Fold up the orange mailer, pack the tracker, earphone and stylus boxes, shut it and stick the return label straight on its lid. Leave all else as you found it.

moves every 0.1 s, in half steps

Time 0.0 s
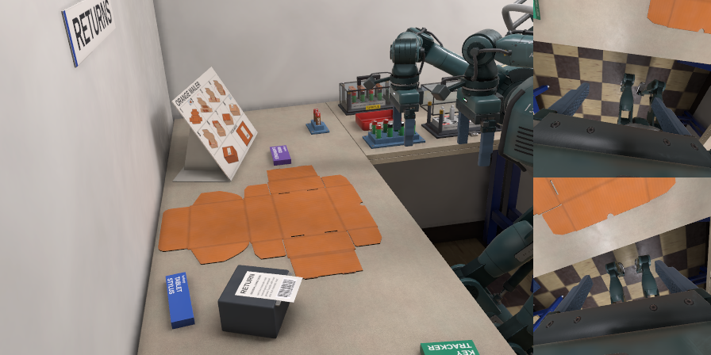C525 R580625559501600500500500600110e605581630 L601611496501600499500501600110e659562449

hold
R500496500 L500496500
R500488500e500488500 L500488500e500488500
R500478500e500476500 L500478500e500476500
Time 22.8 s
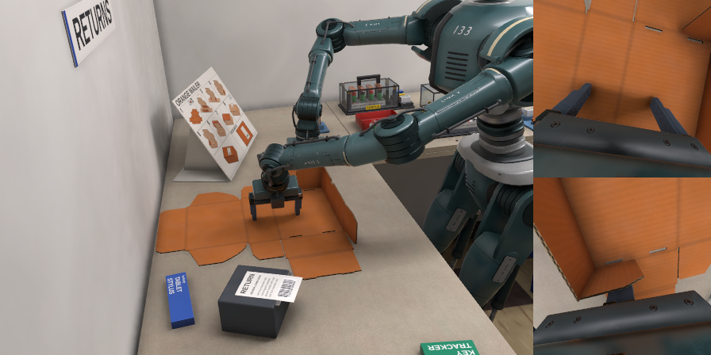C525 R518665585493600499401493488000e546573648 L495668548496591541599499510104e560597490

R503502468504500477500
R505502475502500480500
R507504475502500480500
R515504468504500477500
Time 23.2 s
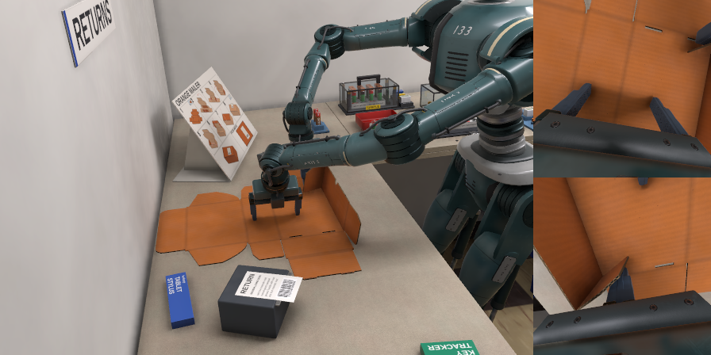C525 R520665579509600501401509488000e544576640 L495668548496591541599499510104e560597490

R524504463503500476500
R536502464502500478500
R539502474502500484500
R527502485501500490500e499498490
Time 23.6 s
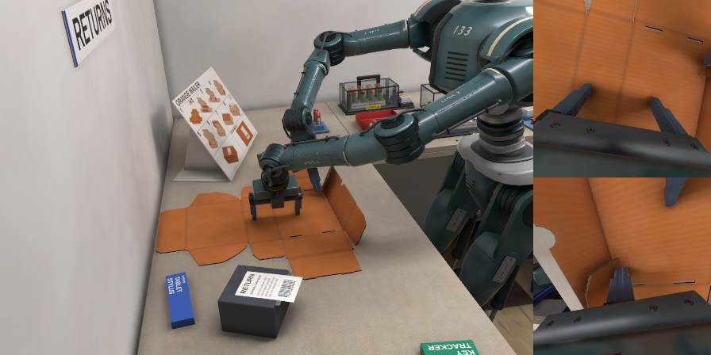C525 R527665573523597503403523488000e543579633 L495668548496591541599499510104e560597490

R504496498500500498500
R475470513499500512500
R454440525496500523500
R456416521495500527500
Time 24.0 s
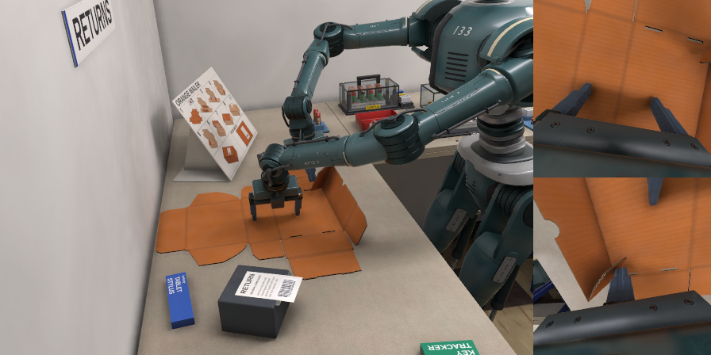C525 R522656576512599501402512488000e543573637 L495668548496591541599499510104e560597490

R467410513497502524500e508438535
R456424521498500518500e509450529
R433448537499500512500e508468523
R417476551499504508500
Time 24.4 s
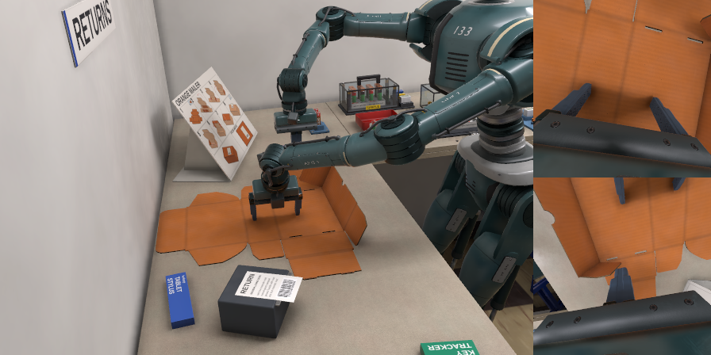C525 R511642581499600500401499488000e545563644 L495668548496591541599499510104e560598490

R413498555500506504500
R414512559500510504500
R416516561501514508500
R416522563499516510500
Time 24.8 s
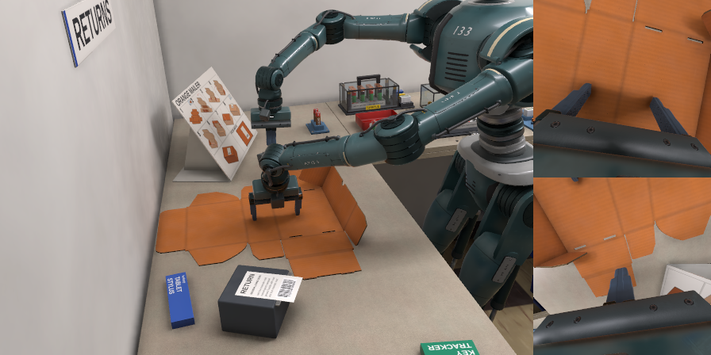C525 R493644594495600500400495497000e545566646 L495668548496591541599499510104e560598490

R422532558499516512500e498522498
R440556544501514510500e497528488
R461572528501510506500e496540484
R481556514e497528486
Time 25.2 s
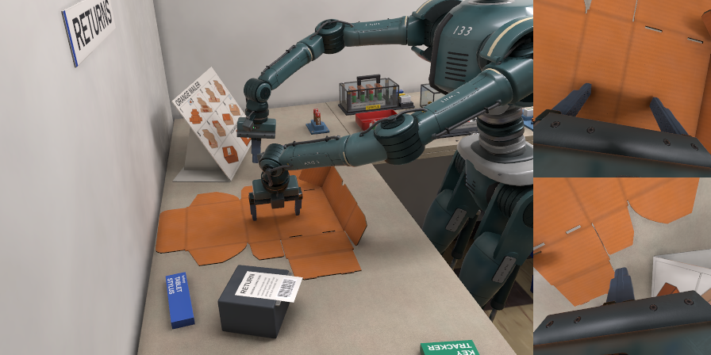C525 R482655603490599501401490505000e545572644 L495668548496591541599499510104e560597490

R492522503e502510498
hold
hold
hold
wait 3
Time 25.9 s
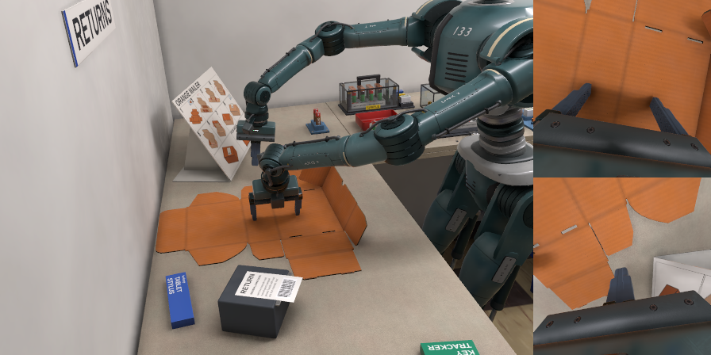C525 R482656603489599501401489505000e545574644 L495668548496591541599499510104e560598490

R496506498
hold
hold
hold
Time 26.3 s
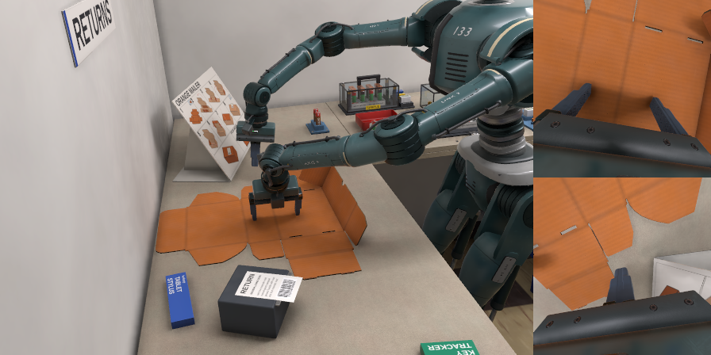C525 R482656603489599501401489505000e545574643 L495668548496591541599499510104e560598490

R494542499
R490580497
R494582497
R496558500
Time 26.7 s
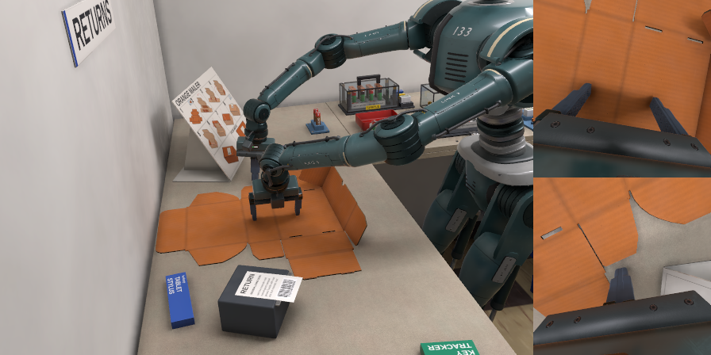C525 R481669602490599501401490505000e544582639 L495668548496591541599499510104e560598490

R498530502
R498512500
hold
hold
R499508490
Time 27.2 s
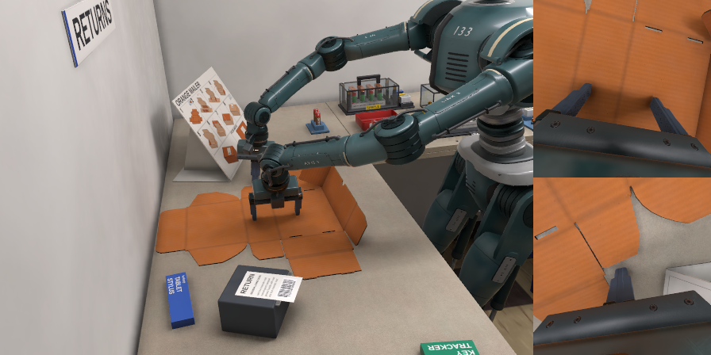C525 R481671602489599501401489505000e544584638 L495668548496591541599499510104e560598490

R500508478
R501506470e496494480
R503506468e498496484
Re499500490
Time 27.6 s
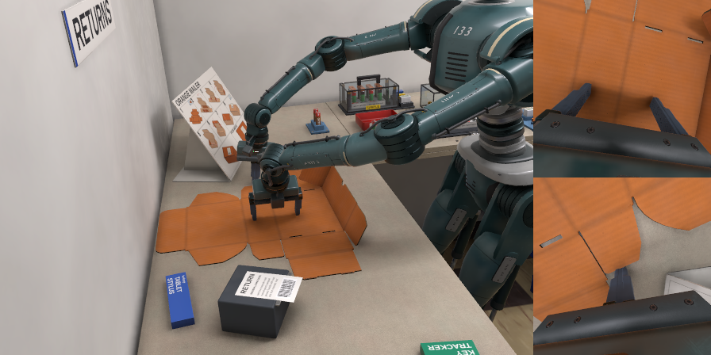C525 R481671600489599502401489506000e544583635 L495668548496591541599499510104e560598490

R502504482
R502500484492500499500
R502494484486498499500
R502490482477498496500
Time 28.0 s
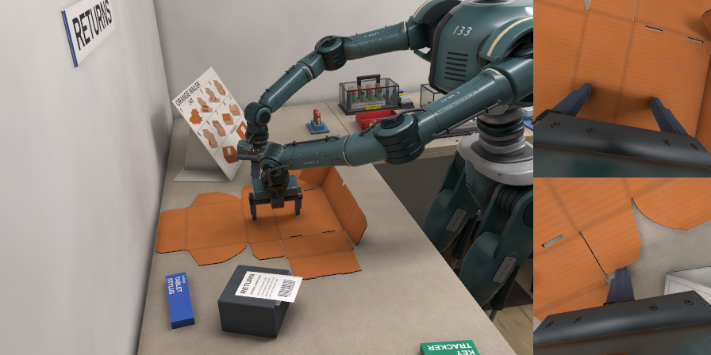C525 R481670600489599497401489506000e544583637 L495668548496591541599499510104e560597490

R502484480471498495500
R503482476467498495500
R503480474470498497500
R503488474477498496500
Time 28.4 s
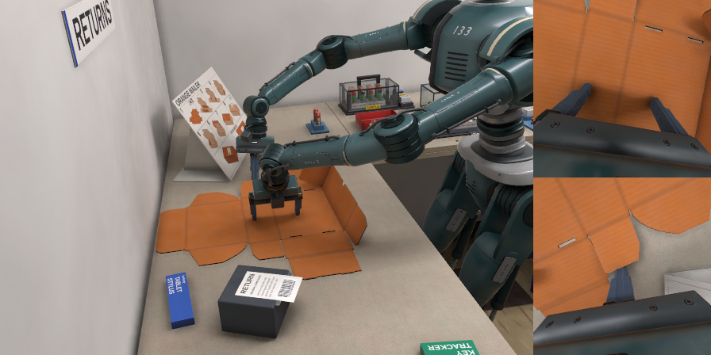C525 R481666599491597478401493508000e546584644 L495668548496591541599499510104e560597490

hold
hold
hold
hold
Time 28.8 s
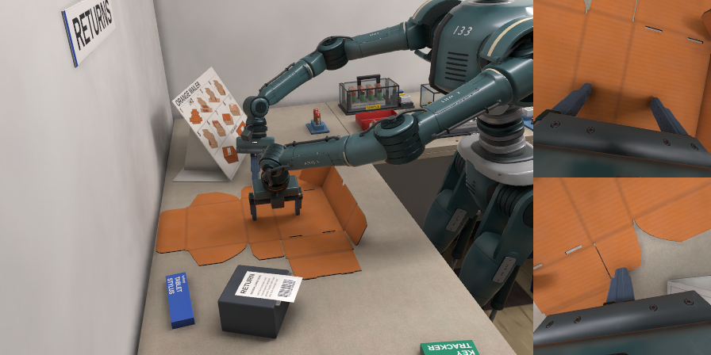C525 R482666596492597475400494507000e546585644 L495668548496591541599499510104e560597490

hold
R498500500
R498500502
hold
hold
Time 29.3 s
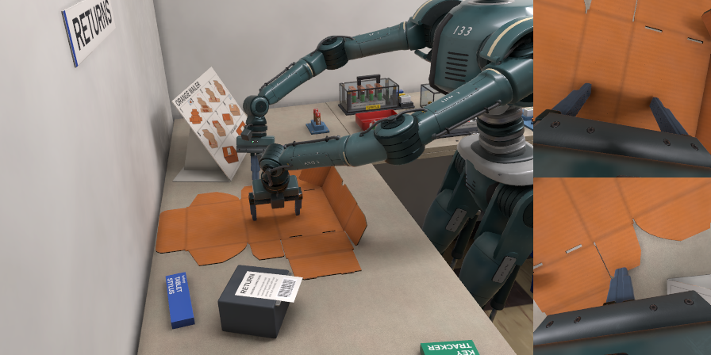C525 R482665596492597475400494507000e546585645 L495668548496591541599499510104e560597490

hold
R497506510514500503500
R494508523528500503500
R495508525535500504500
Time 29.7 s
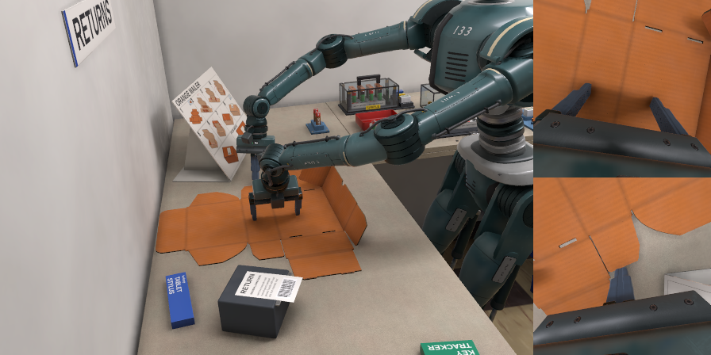C525 R481666599491599488401491506000e546583643 L495668548496591541599499510104e560597490

R495510527533502505500e487482471
R496526517520500502500
R497540506
R498534500502500500500
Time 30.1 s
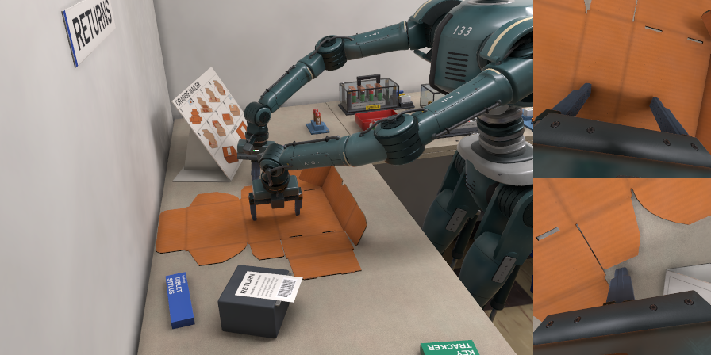C525 R481671602489599500401489505000e544583638 L495668548496591541599499510104e560597490

hold
hold
R499510490
R500506478
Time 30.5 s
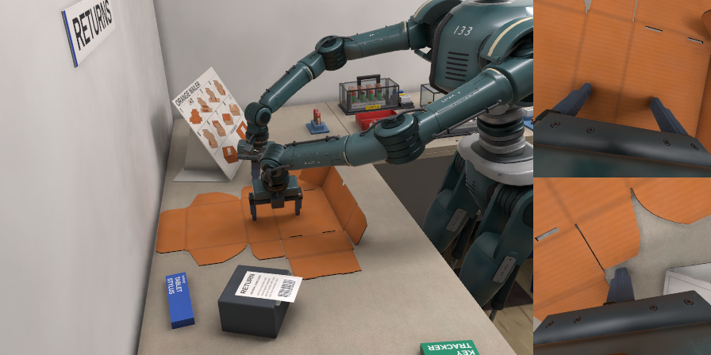C525 R481671602489599501401489506000e544583637 L495668548496591541599499510104e560598490

R501506470
R501506472
R502504478
R502502478
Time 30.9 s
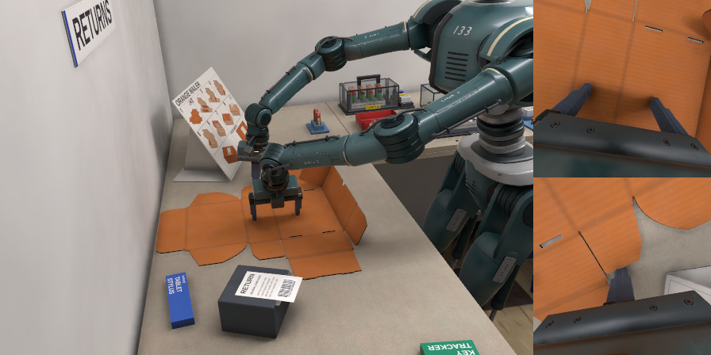C525 R481671600489599503401488506000e544584635 L495668548496591541599499510104e560597490

R502498480490498499500
R502494480484498498500
R502490478477498496500
R502486478471498495500
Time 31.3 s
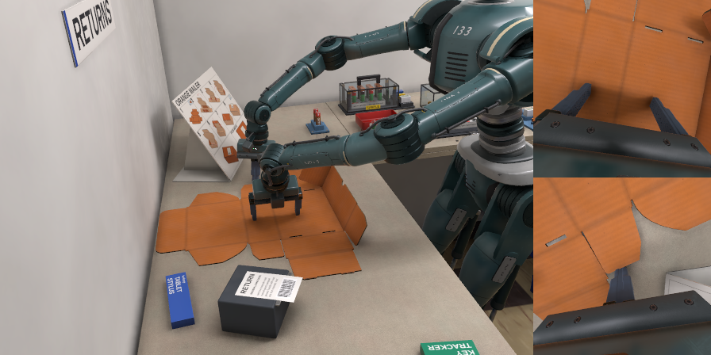C525 R481669600490599494401490507000e545584639 L495668548496591541599499510104e560597490

R503482474465498496500
R503480470465498496500
R503488472476498497500
hold
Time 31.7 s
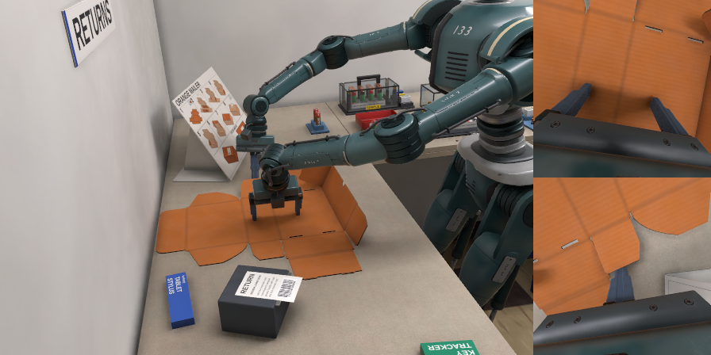C525 R481665598492597477401493508000e547585645 L495668548496591541599499510104e560597490

hold
hold
R501496472486498497500
R502488464477498496500
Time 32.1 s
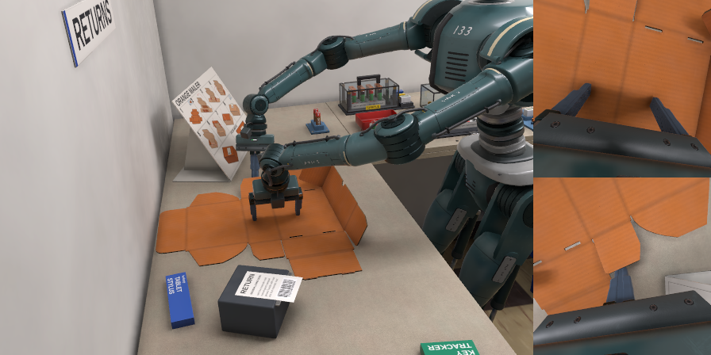C525 R481664597492596473400494508000e547585646 L495668548496591541599499510104e560597490

R504486457482496498500e500498500
R505490453492494501500
R507484447504490504500
R503474449515486507500
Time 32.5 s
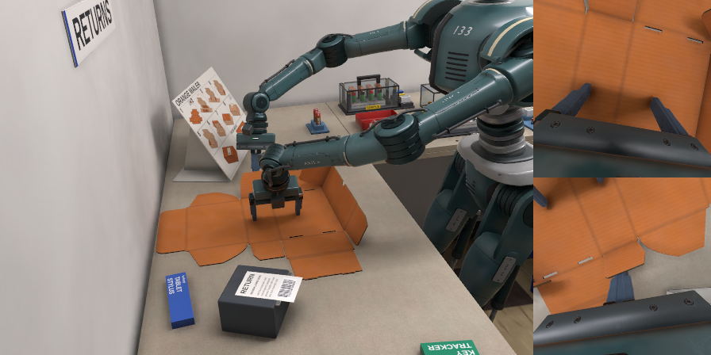C525 R483660588492595470400493503000e546583644 L496668548496591541599499510105e561597490

R501476448521482508500
R499486448523482510500
R496500446521488512500
R496514444521496512500
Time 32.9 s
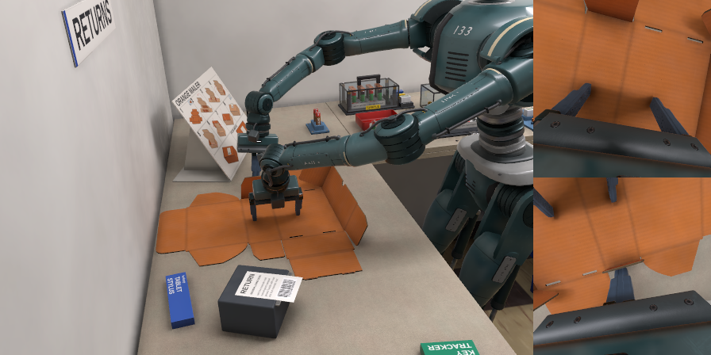C525 R483658577487598485402486490000e543579634 L496668548496591541599499510105e561597490

R497528450521500508500e492500422
R499536456521500504500
R501544468514500503500
R502550478 L506522503498502502460
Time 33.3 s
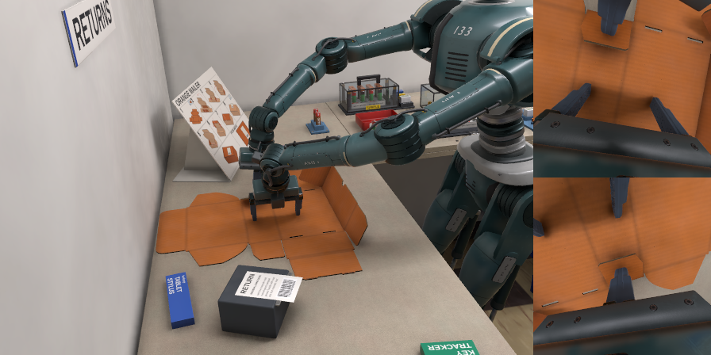C525 R483665568484599498402484488000e542581618 L496668548496591541599499510104e560597490

R499534490 L508486499496502500460e498482482
R498508498 L507446489494500501460e498460462
R498458504 L507410469488498501460e497440448
R509418507498500498540 L519410450482498500460e502436443
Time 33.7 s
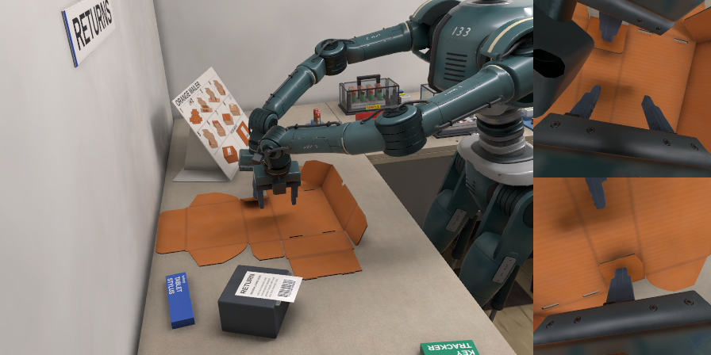C525 R483662568484599498402484489000e542582617 L498655543497594534599500510069e560590483

R536416496491498491540 L540426442476498499460
R566440479484498484540 L562442439474498497460
R589478465478498478540 L579458444473500495460
R596504456472498479540e505508548 L589468446473500495460
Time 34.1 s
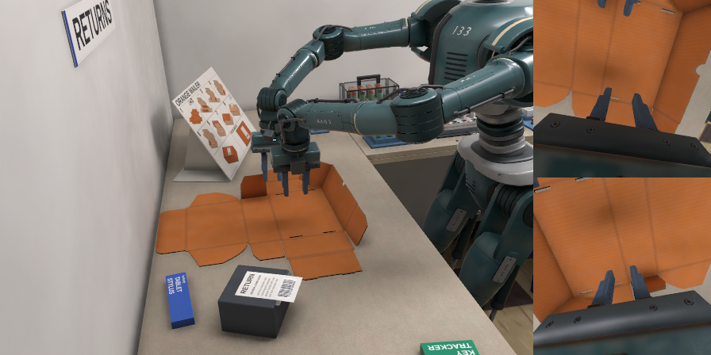C525 R498652563496599485401494489033e542574628 L511644530498599516599501511033e563579470

R590528454468498481540e506524540 L596478452476500497463
R572540456467498487540 L598486458480500500500
R553564464469498491534 L601494461484500502500
R534582474477500494500 L603500465488500503500e545484445
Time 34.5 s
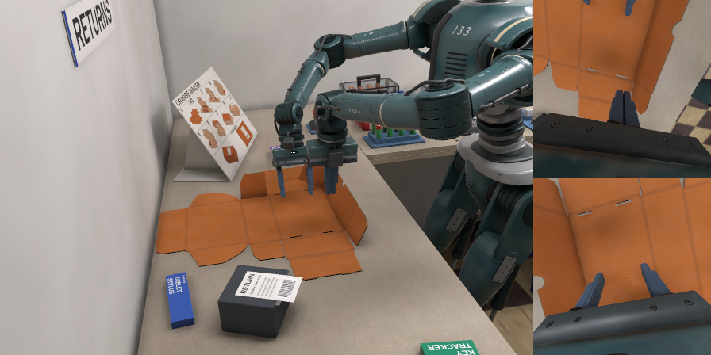C525 R512662555504593463401500488069e544582636 L532641521496600502599504512000e571573458

R517578486488500497500 L601506469493500507500
R506562495e507536487 L602510471497500508500
R500534500 L600512474497500510500
L592516476499500508500
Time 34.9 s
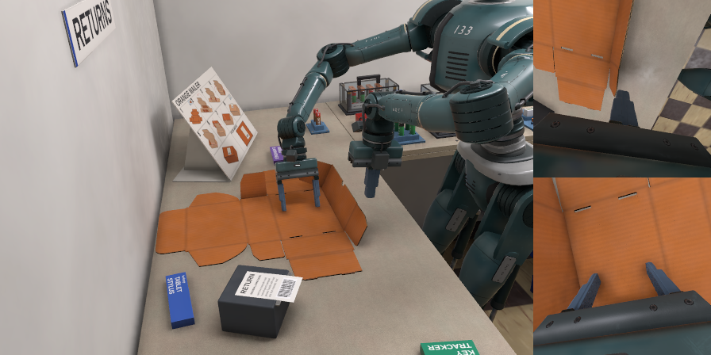C525 R513669553505591459401501488081e545589635 L553643515487599499598513511000e582572447

L555512484500500504500
L515504494
hold
hold
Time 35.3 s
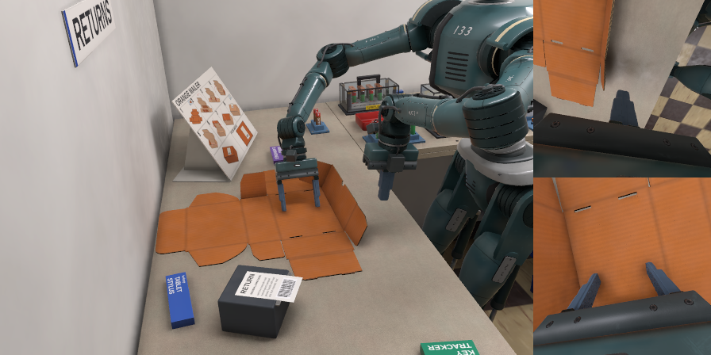C525 R513669553506591459401501488081e545589635 L558643514486599499598514512000e587573444

hold
hold
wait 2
L494504497
hold
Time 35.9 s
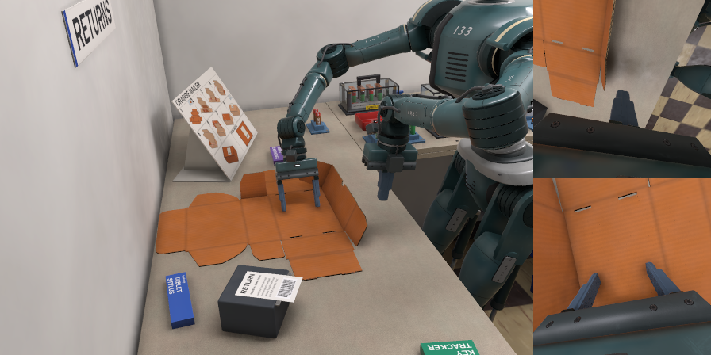C525 R513669553506591459401501488081e545589635 L558644514486599499598514512000e586573444

hold
hold
L479544494497500508500
L462588486496500519500
L456608482498500522500
